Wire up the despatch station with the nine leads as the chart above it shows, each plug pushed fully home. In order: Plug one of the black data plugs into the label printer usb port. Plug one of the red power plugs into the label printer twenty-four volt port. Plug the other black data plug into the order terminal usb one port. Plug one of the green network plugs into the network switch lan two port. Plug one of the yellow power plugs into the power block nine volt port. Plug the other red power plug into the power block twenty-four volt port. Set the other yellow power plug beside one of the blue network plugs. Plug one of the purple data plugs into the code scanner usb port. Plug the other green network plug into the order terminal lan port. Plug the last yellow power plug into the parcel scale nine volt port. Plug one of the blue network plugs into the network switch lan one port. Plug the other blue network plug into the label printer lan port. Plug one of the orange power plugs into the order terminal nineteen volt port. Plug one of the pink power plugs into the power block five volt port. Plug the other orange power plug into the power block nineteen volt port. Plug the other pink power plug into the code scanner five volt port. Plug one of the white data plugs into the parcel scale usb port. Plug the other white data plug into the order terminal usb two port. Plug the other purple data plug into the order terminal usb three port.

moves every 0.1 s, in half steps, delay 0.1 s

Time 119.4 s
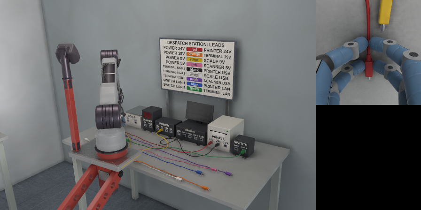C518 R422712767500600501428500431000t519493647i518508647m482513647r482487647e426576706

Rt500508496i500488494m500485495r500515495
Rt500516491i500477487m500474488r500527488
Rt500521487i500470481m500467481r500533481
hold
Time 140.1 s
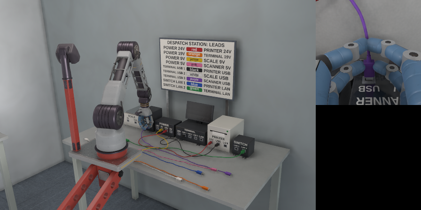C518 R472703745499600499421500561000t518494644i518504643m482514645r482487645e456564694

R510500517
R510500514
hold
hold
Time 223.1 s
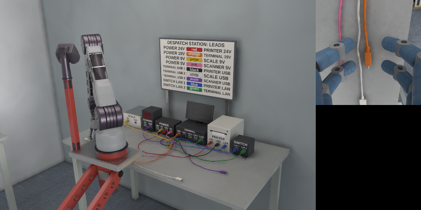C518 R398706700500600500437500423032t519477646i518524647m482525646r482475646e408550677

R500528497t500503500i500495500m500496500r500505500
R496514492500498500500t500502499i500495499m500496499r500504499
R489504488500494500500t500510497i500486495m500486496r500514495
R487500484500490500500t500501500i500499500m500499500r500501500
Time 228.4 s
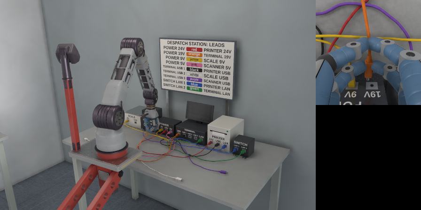C518 R483702730499600500419499559000t519496647i518506647m482511646r482489645e462558685

hold
hold
Rt500523486
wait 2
R501498508500496500500
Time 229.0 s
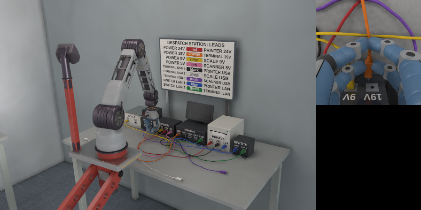C518 R483704730500600500419500559000t518495647i518506647m482511646r482489645e463560687

R503496517498492499500
R506498519498492499500
R507500517500494500500
R510500517
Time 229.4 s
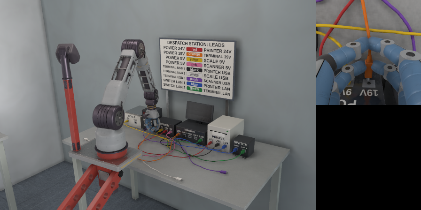C518 R484703733500600499417500555000t518495647i518506647m482511646r482489645e463561688

R510500514
R511500515
R513500516
R511498515
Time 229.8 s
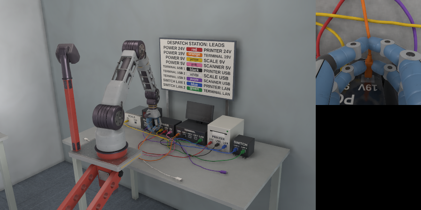C518 R486704735500600499416500554000t519495647i518506647m482511646r482490645e464562689

R508498513
hold
hold
R504498505t500522487i500468480m500470483r500529484
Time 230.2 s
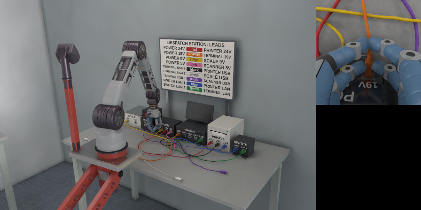C518 R486704736500600499416500554000t519495647i518506647m482511646r482490645e464562689

Rt500514492i500478487m500479489r500520490
R502498504t500499497i500497496m500494497r500505497
R502498501t500489500i500510500m500504501r500495501
Rt500488500i500512501m500505501r500494501
R502500501i500513502m500505501r500494501
Rt500497500i500506500m500503500r500497500
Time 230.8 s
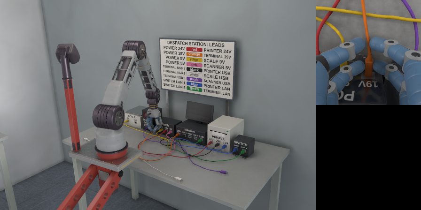C518 R487703736500600500416500554014t519484646i518514646m482515647r482485646e464562689

Ri500501500m500501500r500499500
R498496499t500498500i500502500m500502500r500498500
R497484498t500495500i500505500m500506500r500494500
R492468490t500491500i500508500m500509500r500491500
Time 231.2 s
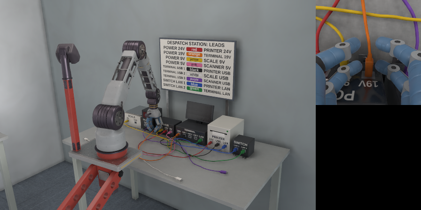C518 R487703736500600500416500554019t519482646i518518646m482517647r482483646e464562689

R471452468500498500500t500490500i500510500m500511500r500489500
R449446447500490500500i500508500
R424462444500470500500
R408484453499450502500
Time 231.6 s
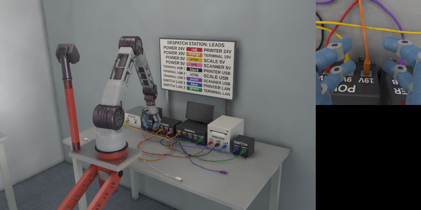C518 R479693729500600500413500549042t519471646i518529647m482529647r482471646e456551679

R402496458499440502500
R403500461500438500500
R402502463500438500500
R403500464499438502500
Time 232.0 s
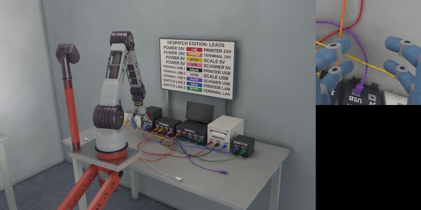C518 R458692720501600500400501508043t519470646i518530647m482530647r482470646e445546675

R404500462499438502500
R402500463499438502500
R396506461499440502500
R392514459499442502500
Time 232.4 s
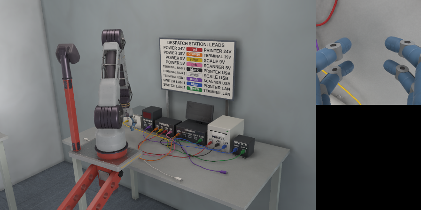C518 R437692713501600500407500464043t519470646i518530647m482530647r482470646e433544673

R394524460502452501500
R403530461502462501500
R426528470499476502500
R452520481499486502500
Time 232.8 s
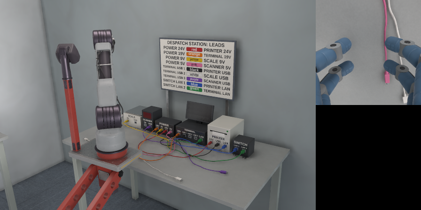C518 R416697704501600500424501435043t519470646i518530647m482530647r482470646e420546674

R479510492
hold
hold
R500500500
